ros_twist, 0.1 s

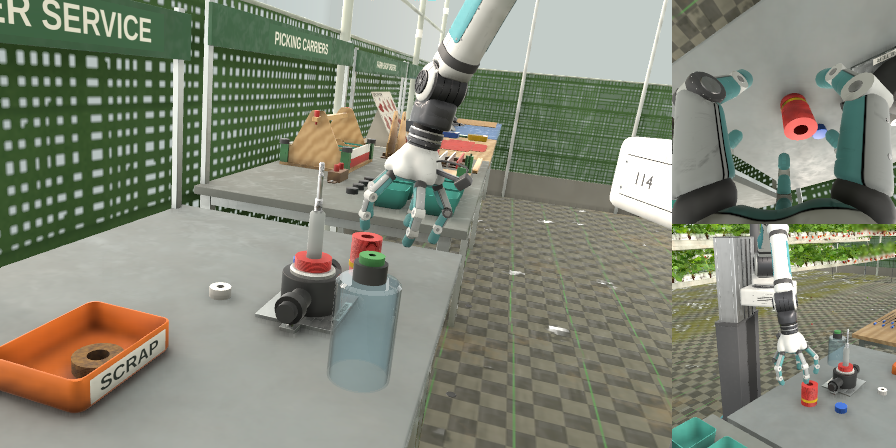R 310 -467 100, 17 -4 -99, 96 -24 17, 118, tips 0 -67 147, 64 -21 146, 40 54 147, -39 55 146, -64 -21 146. Base. Camera 545 454 353, -13 -96 -27, -99 11 9

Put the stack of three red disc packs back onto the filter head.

twist: {linear: {x: 0.004, y: 0.004, z: -0.037}, angular: {x: 0.00, y: 0.00, z: 0.00}}
gripper: {position: 0.119}
thumb: {thumb_x: 0.000, thumb_y: 0.000, thumb_z: 0.000}
index: {index_x: 0.000, index_y: 0.000, index_z: 0.000}
middle: {middle_x: 0.000, middle_y: 0.000, middle_z: 0.000}
ring: {ring_x: 0.000, ring_y: 0.000, ring_z: 0.000}
little: {little_x: 0.000, little_y: 0.000, little_z: 0.000}
cmd_vel: {linear: {x: 0.000, y: 0.000}, angular: {z: 0.00}}
